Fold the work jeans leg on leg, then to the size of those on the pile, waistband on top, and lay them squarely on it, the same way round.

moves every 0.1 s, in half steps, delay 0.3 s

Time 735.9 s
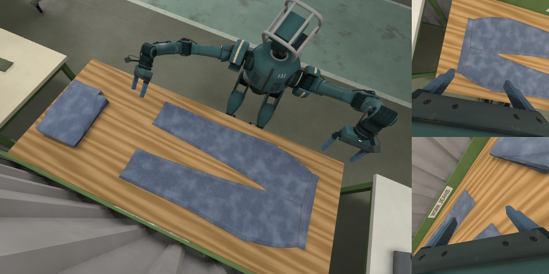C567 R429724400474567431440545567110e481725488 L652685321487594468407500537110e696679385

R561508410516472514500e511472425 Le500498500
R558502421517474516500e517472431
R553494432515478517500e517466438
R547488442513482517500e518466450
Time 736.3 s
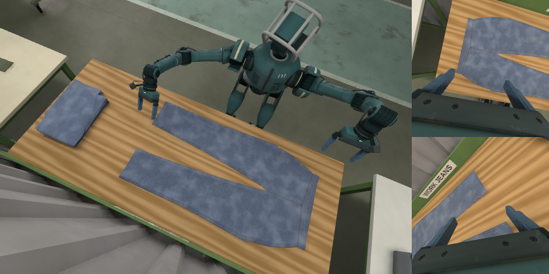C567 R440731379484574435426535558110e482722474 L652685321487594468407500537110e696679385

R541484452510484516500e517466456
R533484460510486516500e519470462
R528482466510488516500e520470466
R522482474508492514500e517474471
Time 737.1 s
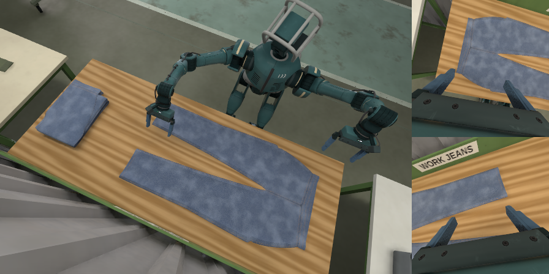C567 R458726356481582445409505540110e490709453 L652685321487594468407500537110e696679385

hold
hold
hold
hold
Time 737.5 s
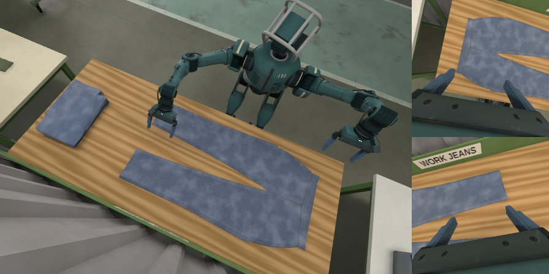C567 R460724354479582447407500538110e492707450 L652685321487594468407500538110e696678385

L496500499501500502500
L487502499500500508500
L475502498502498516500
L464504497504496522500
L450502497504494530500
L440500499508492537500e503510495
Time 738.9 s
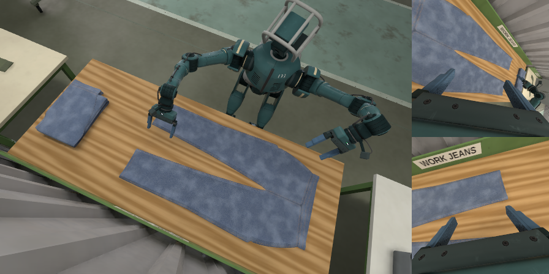C567 R460724354479582447407500538110e492707450 L623681322435573479424437517110e696685381

L466398505582486584500
L488392495593490585500
L513388480601496585500
L537392461610502587500
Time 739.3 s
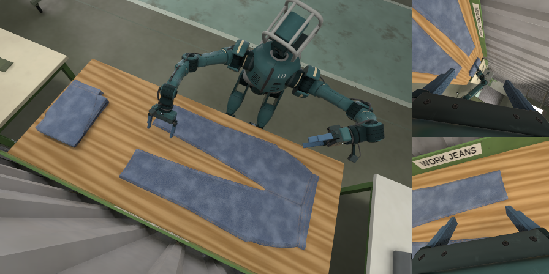C567 R460724354479582447407500538110e492707450 L608666325406532491471408474110e697691378

L562404444616510587500
L580424427618516589500
L596448411621522590500
L606478398623528592500
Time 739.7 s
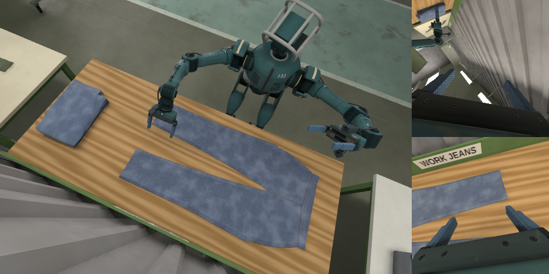C567 R460724354479582447407501538110e492707450 L610643321403476489522449417110e699699376

L608508393622532594500
L605540390620534597500
L597574390620534597500
L583602398618532595500
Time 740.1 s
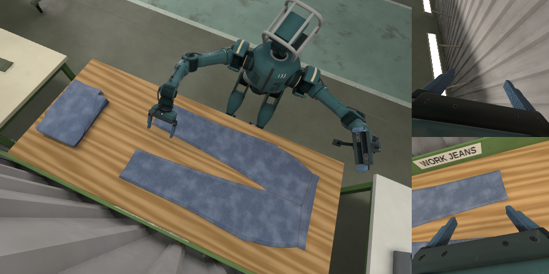C567 R460724354479582447407501538110e492707450 L629631303430440462508546412110e701707375

L565624415613526590500e508528500
L537638428604516574500e505522503
L514642445595506554500e498508499
L499642465587502541500e495502497
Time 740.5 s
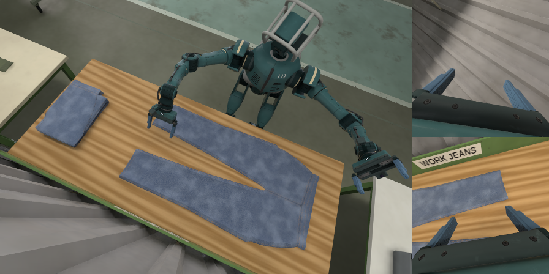C567 R460724354479582447407501538110e492707450 L650645280457451424442579481110e704714375

L494640483583500534500e493502496
L491632496575496520500e490492494
L487620507567496503500e485484491
L490604517561494494500e484484494
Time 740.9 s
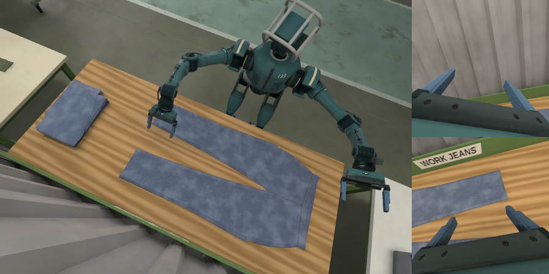C567 R460724354479582447407501538110e491707450 L654675269464496407413538531110e705717375

L492592525556494492500e481484492
L497582530549494491500e483484492
L500570533543496491500e488482495
L503556534539496492500
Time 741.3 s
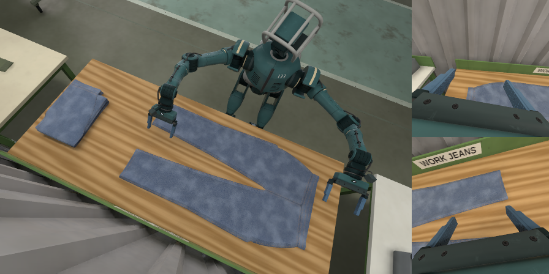C567 R460724354479582447408500538110e492707450 L652701270466540415410512541110e702715374

L504546532535496493500
L504538530529496492500
L505530526523496494500
L504520522517496495500e496488499
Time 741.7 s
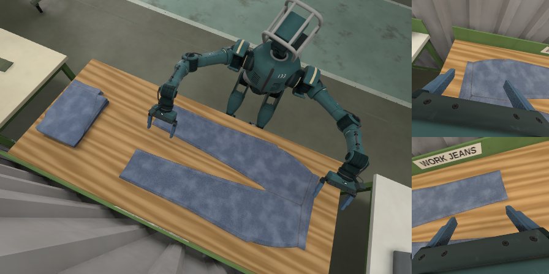C567 R460724354479582447407500538110e492707450 L652717277472567432409504540110e700712373

L502514514514498496500
L502508508
L501504504
L501502502502500499500
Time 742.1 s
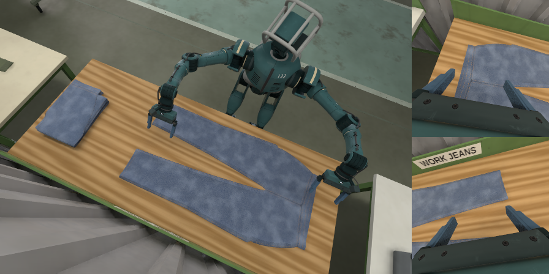C567 R460724354479582447407500538110e492707450 L653723282477580444408500538110e698711372

L500500500
hold
hold
B506497500
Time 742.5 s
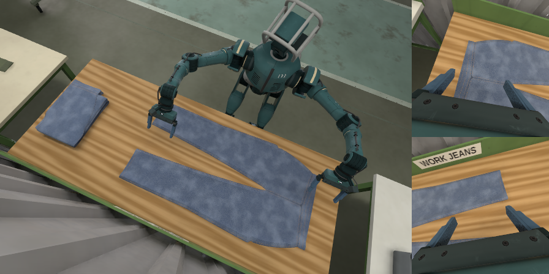C567 R460724354479582447407500538110e492707450 L653724283478582447407500538110e697710372

B518492501
B532485501
B543480501
B550477502
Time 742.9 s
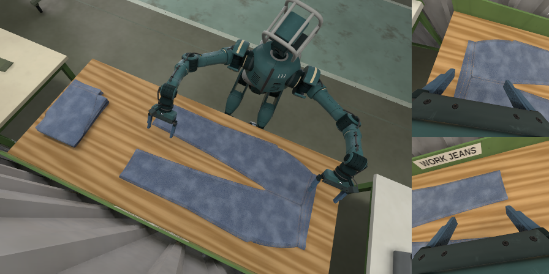C567 R460724354479582447407500538110e491707450 L653724283478582447407500538110e697710372

B553475502
B552475502
B547478501
B538483501
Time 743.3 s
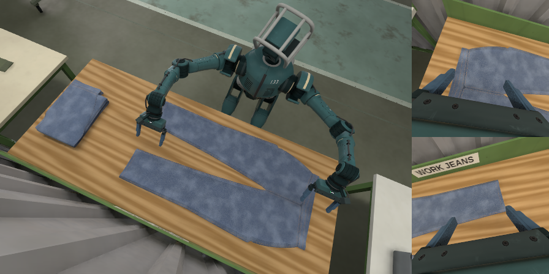C567 R447724340479582447407500538110e478707437 L639724271478582447407500538110e683710360

B526489501
B512495501
hold
hold
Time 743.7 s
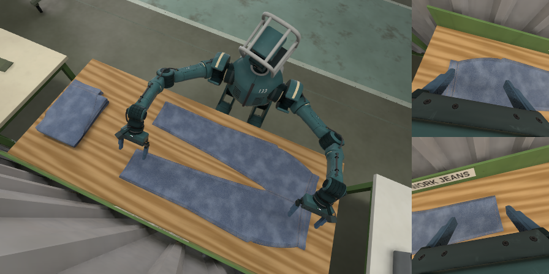C567 R429725323479582447407501537110e459707419 L622725254479582447407500537110e665710343

hold
hold
hold
hold
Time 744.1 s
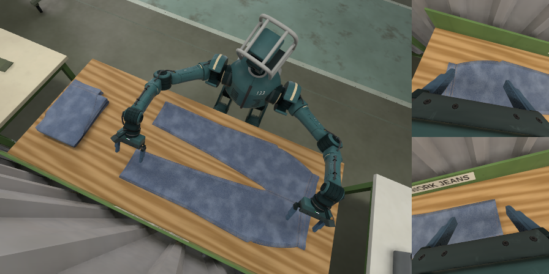C567 R429724322479582447407500537110e459707418 L622724253479582447407500537110e665710343

R499504498 L499504498
R499510496 L498510494500498500500
R498518492498500501500 L498518492
R496522491498500501497 L497522488498498501497
R495528489498502501500 L496528485498496501500
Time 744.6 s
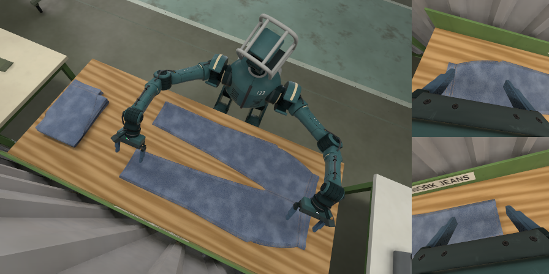C567 R429725322479582447407501537110e459707418 L622725253479582447407500537110e665710343

R495534487 L495534483498494501495
R494542483497502503500 L495540481498494501500
R493546481497502503496 L494544479498494501500
R491548482496502501500 L494550477496494501500
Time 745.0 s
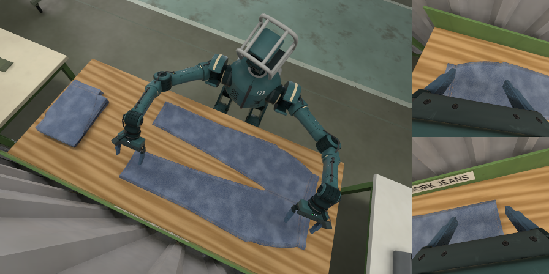C567 R428729320479581446407501538107e459709418 L621729251480582446406500535107e664712342

R491550480496502501497 L493552475496492501495
R492554477 L493554473498492501500
R492556477497500503500 L492554471498492501500
R490556478495502503500 L492556471496492501500
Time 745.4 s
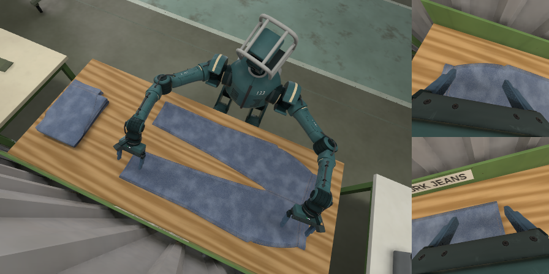C567 R426739316477580445408500539103e459714416 L620739246482581444405500531105e663716341

R488556478494502502495 L493556473496492501496
R492554477496502501500 L493556475496492501500
R492552479496502501500e511514480 L493554475496494501500e477514490
R491548480497502503500e514512482 L493548475498494501500
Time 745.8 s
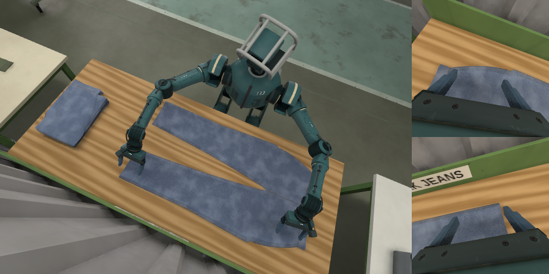C567 R424752311475578442409500540096e461721413 L618752239486579441403500524096e657722338

R491544482497502503497e515520479 L494544477498494501496
R494542483 L492542479498494501500
R494536485498502501500 L495536483498494501500
R495530489 L496532486498496501500
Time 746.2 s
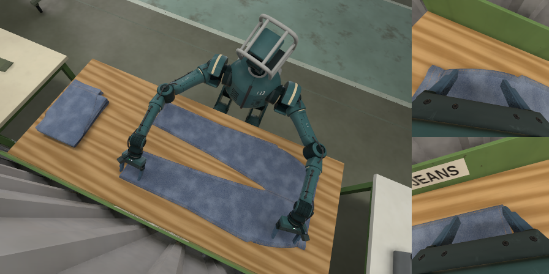C567 R422762307473576441409500541095e463723409 L617762234488578439402500520096e653725337

R496526491498500501500 L497526488498496501500
R496518493 L497518490
R498512494498502501500 L498512492498498501500
hold
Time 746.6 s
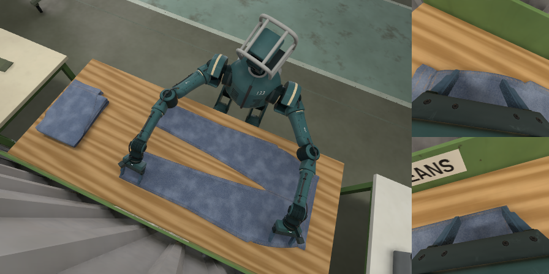C567 R421770303472575440409500542092e467728404 L616771230490577437401500515092e645728336

hold
R498500501500500500497
R498500501500500500508
L500500500
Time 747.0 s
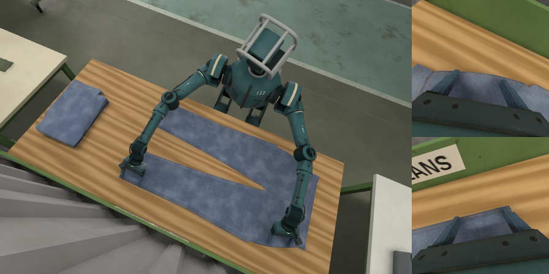C567 R420773302472574440410500543092e468729403 L616773229491577436401500514092e644729335

hold
hold
R500502500 L500502500
R500506500 L500506500
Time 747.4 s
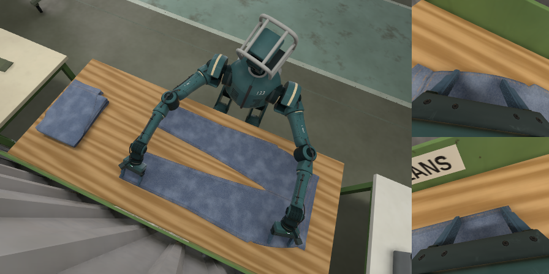C567 R420773302472574440410500543090e468729403 L616773229491577436401500514092e644729335

R500508500 L500510500
R500510500 L500510500
R500510500 L500510500
R500510500 L498510501
R500508500 L498510501500500500497
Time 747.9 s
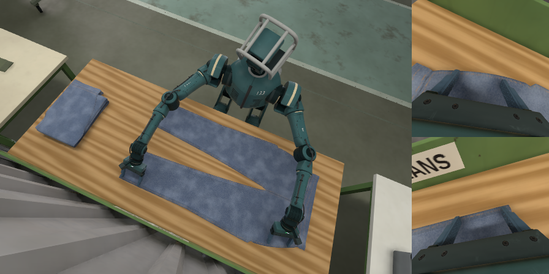C567 R420774302472574440410500543090e469730403 L616774229491577436401500514092e644730335

R500510500 L500508500
hold
hold
hold
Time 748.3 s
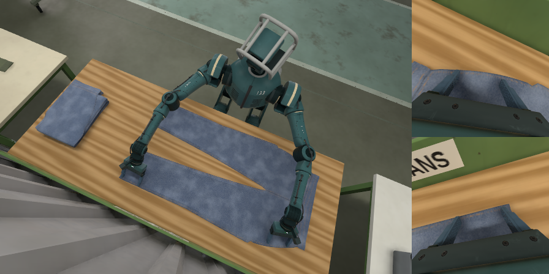C567 R420775302472574439410501543090e469730403 L616776229491576436401500514089e643731335

hold
R504508499502500501491 L496504499502500499493
R507506496502500501490 L492504500502500499490
R509506496502500501490 L490504501500500500490
R505506497502500501490 L492504502500500500490
R507506496502500499490 L490504503500500500490
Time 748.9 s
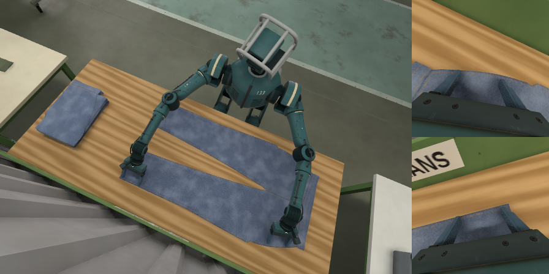C567 R421775302472574439410501543084e469731403 L615776229491577436401500514080e643731335

R507506496502500499490 L490506501502500499490
R507506496501500502490 L490504501
R507506496501500502490 L492504500500500500490
R507506496502500499490 L488504501
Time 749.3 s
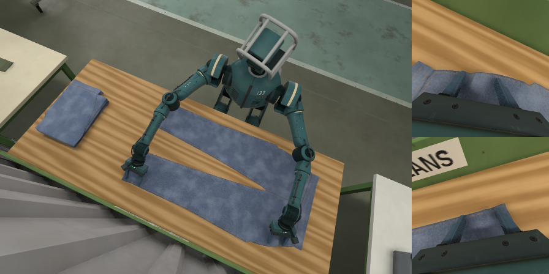C567 R422775301472574439410501543065e469731403 L613776229491576436401500514061e643731335

R506506498502500499490 L490504501502500499490
R507506496 L490504501
R505506497501500502490 L490504501500500500490
R509506496 L490504501
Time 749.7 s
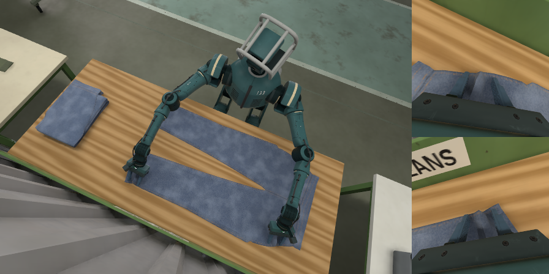C567 R424775300472574439410501543045e469731403 L612776230491576436401500514046e642731335

R506506498502500499490 L492504502500500500490
R507506496 L490504503
R505506497502502499492 L492504500502500499492
R507506496 L490504501
